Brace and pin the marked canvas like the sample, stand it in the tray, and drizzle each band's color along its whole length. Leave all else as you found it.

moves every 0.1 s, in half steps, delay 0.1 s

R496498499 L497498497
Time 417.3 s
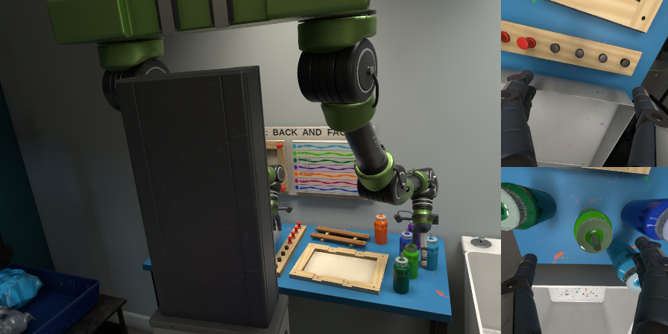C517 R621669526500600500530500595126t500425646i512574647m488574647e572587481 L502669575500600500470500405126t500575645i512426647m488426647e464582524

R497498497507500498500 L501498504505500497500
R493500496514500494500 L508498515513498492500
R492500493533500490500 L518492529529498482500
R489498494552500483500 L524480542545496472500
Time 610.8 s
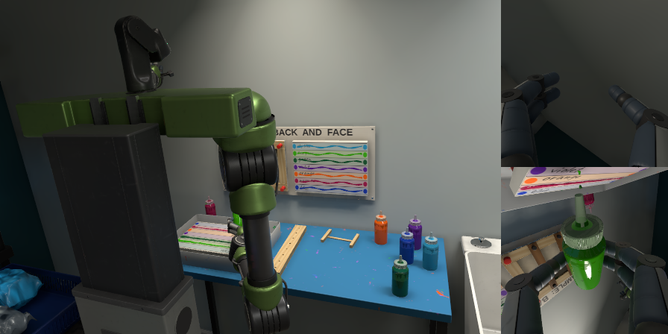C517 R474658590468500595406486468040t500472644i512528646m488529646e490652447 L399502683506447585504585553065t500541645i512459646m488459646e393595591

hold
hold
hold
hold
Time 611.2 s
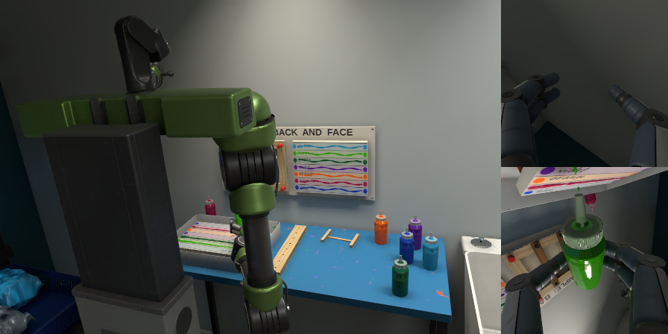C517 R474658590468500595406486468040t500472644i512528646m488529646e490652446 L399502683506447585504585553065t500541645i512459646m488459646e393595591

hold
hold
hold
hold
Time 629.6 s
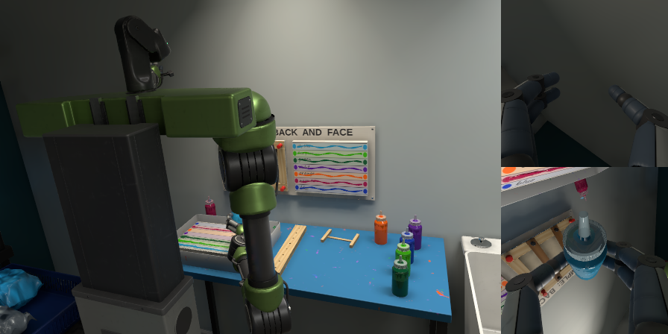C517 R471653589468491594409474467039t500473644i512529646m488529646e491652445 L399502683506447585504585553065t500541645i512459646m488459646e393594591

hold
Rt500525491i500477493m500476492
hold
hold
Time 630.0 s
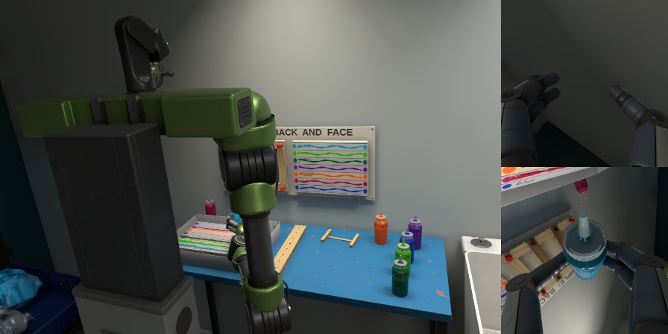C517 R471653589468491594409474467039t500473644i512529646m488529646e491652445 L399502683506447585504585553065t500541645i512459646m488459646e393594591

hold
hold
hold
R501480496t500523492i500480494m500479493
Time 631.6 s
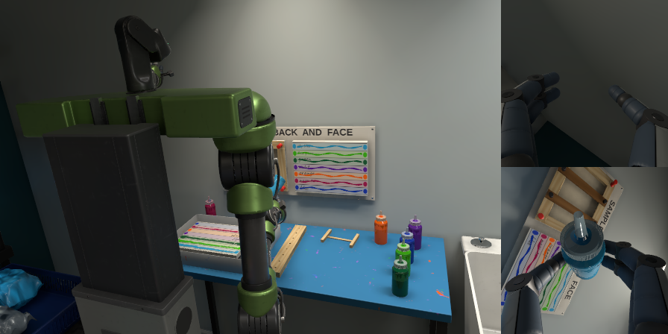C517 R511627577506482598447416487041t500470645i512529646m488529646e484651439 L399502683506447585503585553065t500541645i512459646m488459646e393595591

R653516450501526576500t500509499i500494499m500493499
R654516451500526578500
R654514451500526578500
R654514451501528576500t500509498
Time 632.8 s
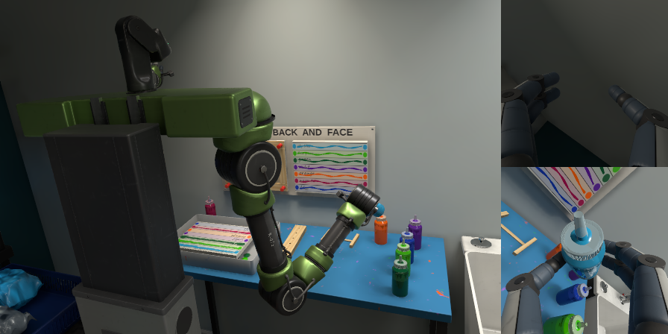C517 R591636553550527582566427484042t500470646i512529646m488529646e508650469 L399502683506447585503585553065t500541645i512459646m488459646e392595591

R658510452501526576500
R658514452501526576500
R656518452499526575500
R643542454498526573500
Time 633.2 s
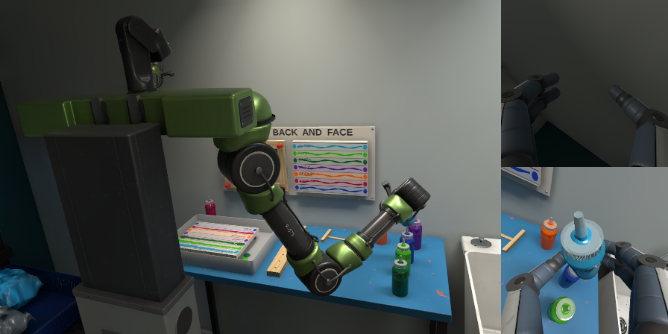C517 R618640545544548575588462472042t500470646i512529646m488529646e533640474 L399502683506447585503585553065t500541645i512459646m488459646e392595591

R624570460497524566500
R583610472500518551500
R545632483500514534500
R513632494500508519500
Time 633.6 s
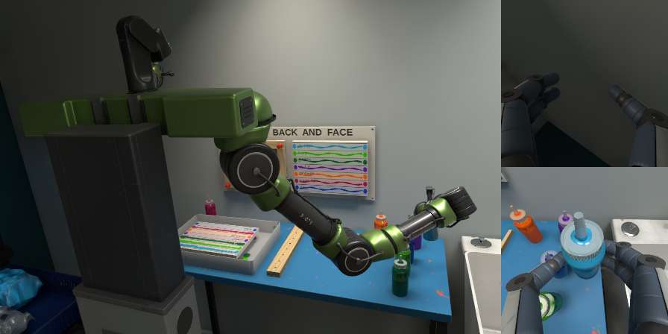C517 R635655540534562571592493462042t500470646i512529646m488529646e548629473 L400502683506447585503585553065t500541645i512459646m488459646e392595591

R501612498499506510500
R496584499
R496560499
R496532499
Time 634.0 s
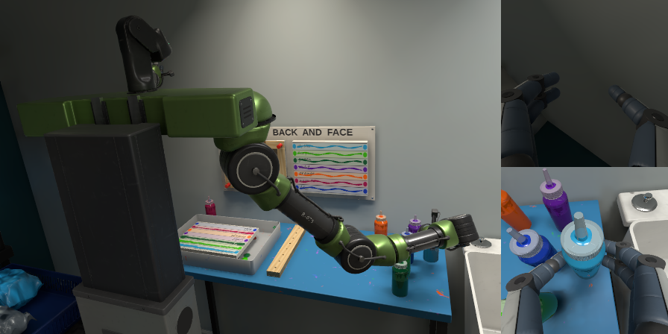C517 R635672540533564570591497460042t500470646i512529646m488529646e549629473 L399502683506447585503585553065t500541645i512459646m488459646e392595591

hold
hold
hold
hold
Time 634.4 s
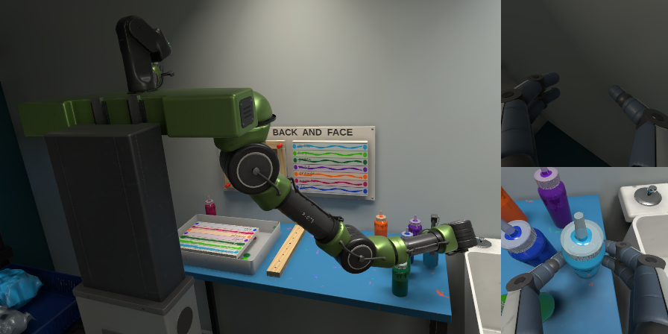C517 R635674540533564570591497460042t500470646i512529646m488529646e549629474 L399502683506447585503585553065t500541645i512459646m488459646e392595591

hold
hold
R496496499
hold
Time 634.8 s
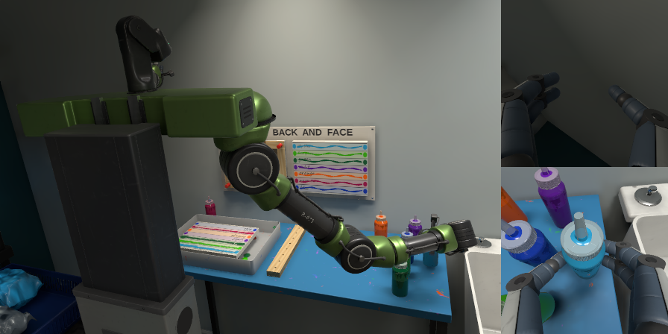C517 R635674540533564570591497460042t500470646i512529646m488529646e549629474 L399502683506447585503585553065t500541645i512459646m488459646e392595591

hold
hold
R495504496499500502500
R496512494
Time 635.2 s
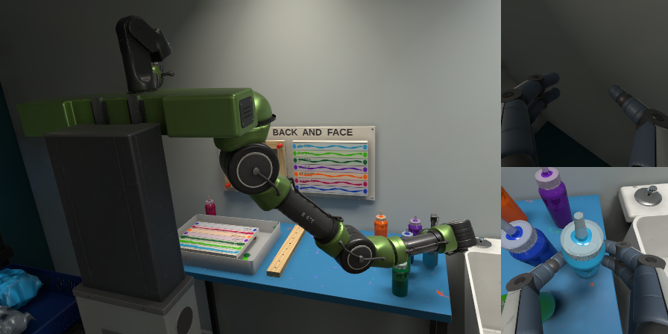C517 R635674540533564570591497460042t500470646i512529646m488529646e549629474 L399502683506447585503585553065t500541645i512459646m488459646e392595591

R496518494501500504500
R497518495
R497512497
hold
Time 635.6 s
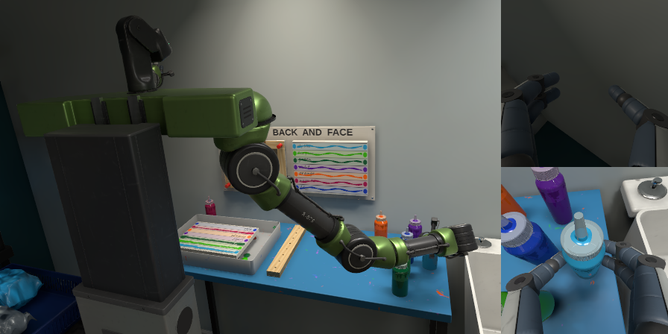C517 R635678539531564570591499460042t500470646i512529646m488529646e550628473 L400502683506447585503585553065t500541645i512459646m488459646e392595591

hold
hold
R498498499t500505499i500497499m500497499
Rt500499500i500499500m500499500
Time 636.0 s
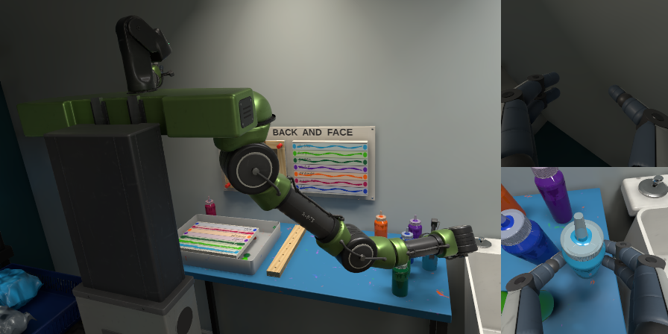C517 R635678539531564570591499460042t500470646i512529646m488529646e550628473 L399502683506447585503585553065t500541645i512459646m488459646e392595591

Rt500498500i500502500m500502500
Rt500497500i500503500m500503500
Rt500497500i500504500m500504500
Rt500492500i500508500m500508500
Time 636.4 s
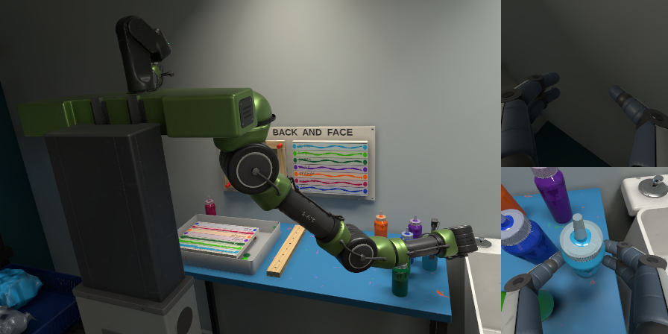C517 R635678539531564570591499460048t500467646i512532646m488532646e550628473 L399502683506447585503585553065t500541645i512459646m488459646e392595591

Rt500490500i500509500m500509500
Rt500492500
hold
hold
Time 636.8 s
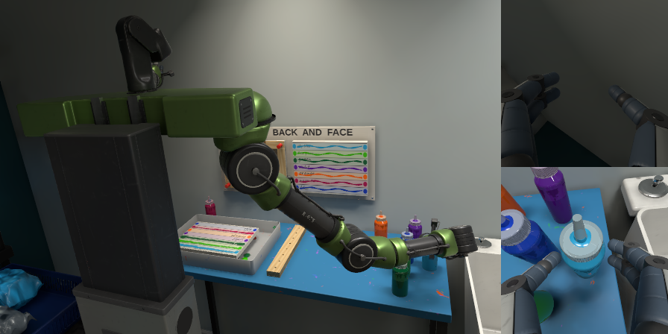C517 R635678539531564570591499460065t500458646i512540646m488540646e550628473 L399502683506447585503585553065t500541645i512459646m488459646e392595591

R496492492
R491482482
R480462464500502500500t500501500m500499500
R465438447500506500500
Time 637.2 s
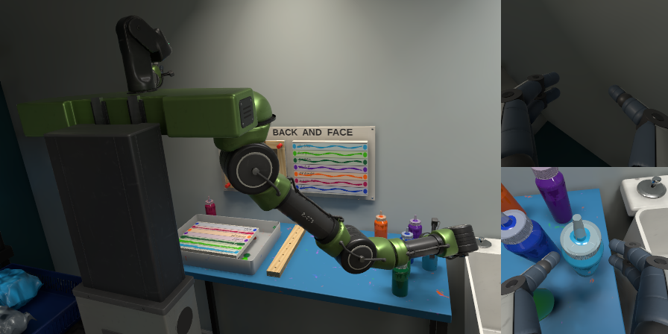C517 R634675537532564570591499459065t500458646i512540646m488540646e548630472 L400502683506447585503585553065t500541645i512459646m488459646e392595591

R452416455500520500500
R440402489497542501500
R438402535499564502500
R447414580499578504500
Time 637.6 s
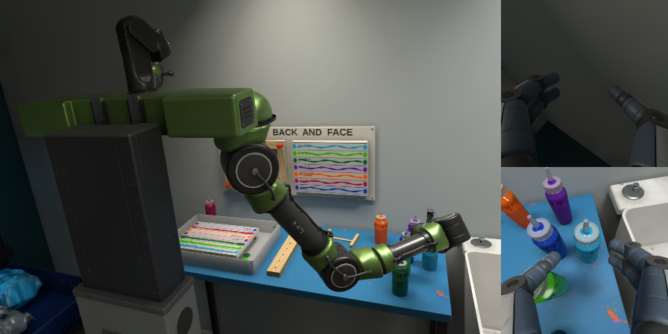C517 R626661533544566561582499442064t500459646i512540646m488540646e533641470 L399501683506447585503585553065t500541645i512459646m488459646e392595591

R462434610501586503500
R483456631501588503500
R498478644501588503500
R508496650501588503500
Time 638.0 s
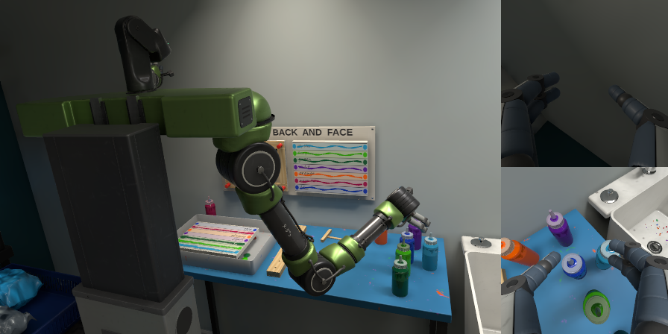C517 R623653552566568532544499410064t500459646i512540646m488540646e522644479 L399502683506447585503585553065t500541645i512459646m488459646e393595591

R512518645502582501500
R509550623502572501500
R504570592501556498500
R500572552501536498500
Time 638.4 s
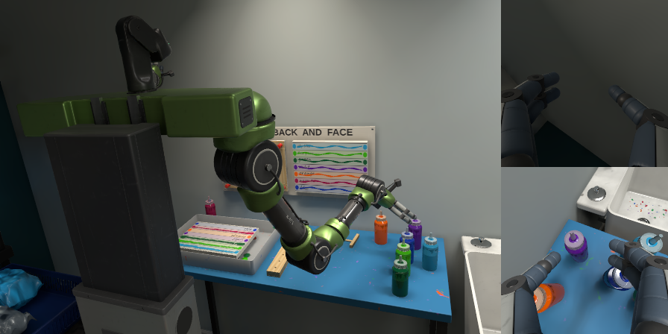C517 R625659573573569501501500400064t500459646i512540646m488540646e524638495 L399502684506447585503585553065t500541645i512459646m488459646e393595591

R500556521
R499532502
hold
hold
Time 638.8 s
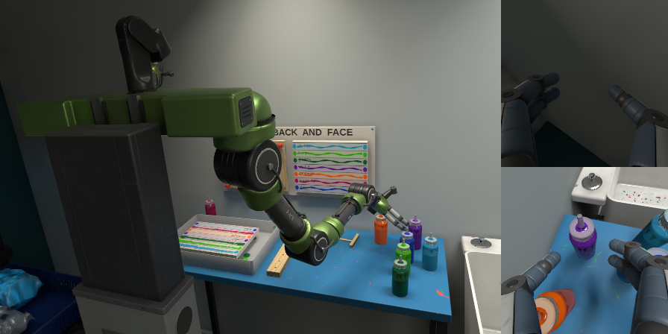C517 R625666576573568495493500400064t500459646i512540646m488540646e524637498 L399502683506447585503585553065t500541645i512459646m488459646e392595591

R501500498
hold
hold
hold
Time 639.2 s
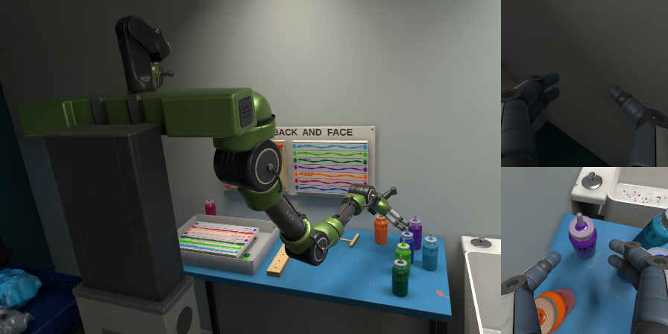C517 R625667576573568495494500400064t500459646i512540646m488540646e524637498 L399502683506447585503585553065t500541645i512459646m488459646e392595591

hold
R501500496
R501500496
hold
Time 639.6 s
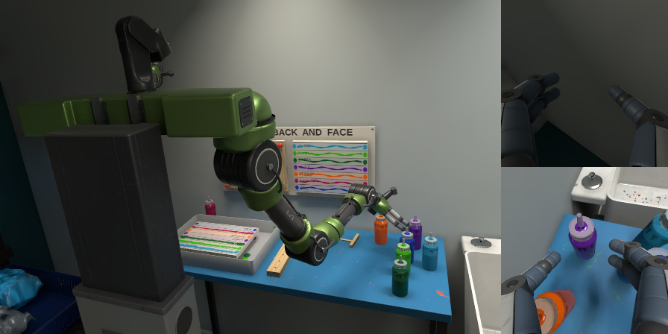C517 R625667576573568495494500400064t500459646i512540646m488540646e524637498 L399502683506447585503585553065t500541645i512459646m488459646e392595591

hold
R511508497
R522520497
R540536494
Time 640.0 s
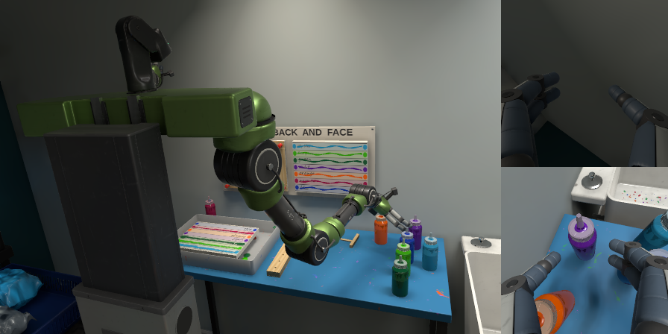C517 R627668576573568495494500400064t500459646i512540646m488540646e525636498 L399502683506447585503585553065t500541645i512459646m488459646e392595591

R548546494
R550544495
R542536495t500504499i500496500m500496500
R525522495t500512499i500488500m500488500
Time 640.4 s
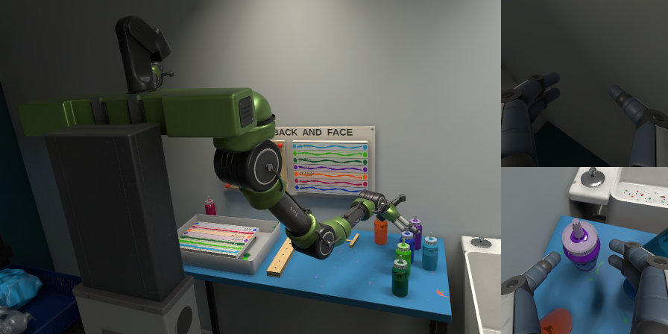C517 R635675575573568495494500400063t500459646i512540646m488539646e530632500 L399502683506447585503585553065t500541645i512459646m488459646e392595591

Rt500512500
Rt500512500i500488500m500488500
Rt500499500i500501500m500501500
Rt500501499i500500499m500500499
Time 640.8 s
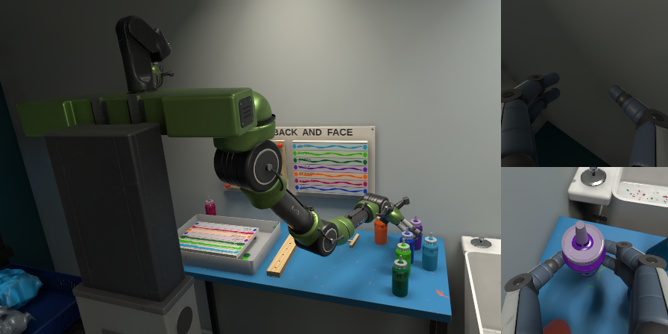C517 R636677575573568495494500400044t500469646i512530647m488529647e531632500 L399502683506447585503585553065t500541645i512459646m488459646e392595591

Rt500505498i500498499m500498499
Rt500507498i500496499m500496499
R501494498t500508498i500494499m500494499
R498478499t500507499i500493499m500493499
